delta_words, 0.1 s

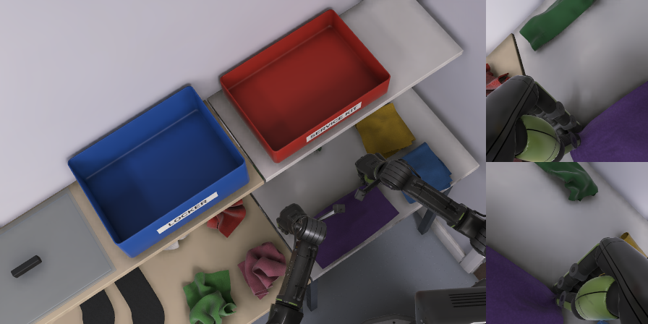R 180 1909 690, 7 99 -9, -54 12 84, 0, tips 13 42 125, 23 50 126, 4 51 126, -12 47 122, -28 48 109. L -21 1909 558, 7 99 -11, 54 -13 -83, 0, tips 15 -38 125, 23 -49 125, 4 -48 125, -13 -47 122, -28 -49 109. Base. Camera 1932, -9 92 37, 100 10 0

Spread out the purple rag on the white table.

R left 2 up 1 away 4 tipnear 1 tipright 1t505530486i496483492m501490495 L left 2 up 1 away 3 tipnear 1 tipright 1t503470486i496517492m500507496r500500500l500500500 B500500500
